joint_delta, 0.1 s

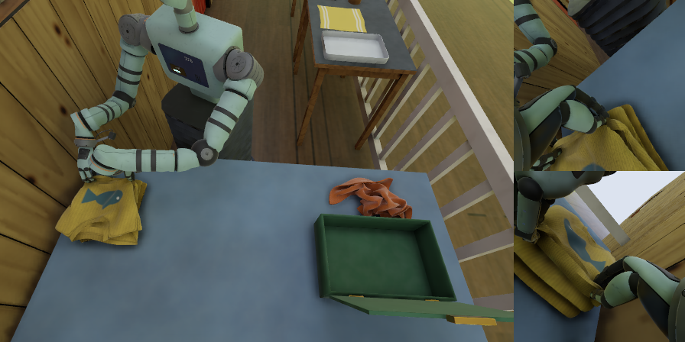R joints 31 16 -12 106 46 -83 26, 562 -119 864, 23 11 -97, 87 42 26, 3, tips 11 34 103, 18 49 105, 5 51 106. L joints 67 14 -39 71 114 -125 -41, 503 1 864, 24 12 -96, 72 64 26, 0, tips 11 -41 102, 18 -44 105, 1 -45 104. Torso joints 226. Base. Camera 719 592 1697, -49 -21 -85, -47 88 5

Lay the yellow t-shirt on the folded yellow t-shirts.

R499501501503502497501497t503511496i498490496m499493497 L500501499503502500503500t503495497i499507496m503503498 B500500500
